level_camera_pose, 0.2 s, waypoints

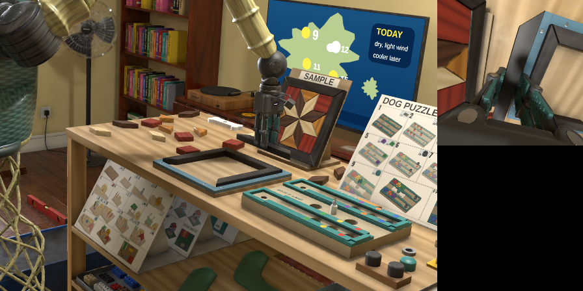R 179 506 1820, 1 100 0, -79 1 -62, 29. Base. Camera 1486, 2 28 96, 100 -7 0
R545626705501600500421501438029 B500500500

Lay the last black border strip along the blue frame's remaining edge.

R535624697500600500421500439001
